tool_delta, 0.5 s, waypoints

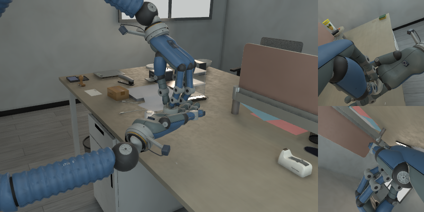R 76 274 902, 28 -83 48, 44 55 71, 46, tips 92 165 119, 46 229 155, 8 246 161, -30 227 159. L 48 343 926, -3 100 -4, -80 1 60, 9, tips 26 -57 198, 42 -90 200, 11 -93 199, -19 -68 90. Camera 625, 1 37 93, 100 -2 0

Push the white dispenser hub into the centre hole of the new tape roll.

R499498505500502502498t500499501i500500500m499497503r499505496 L499501505500500500491t502477492i498510496m500511495r500500500
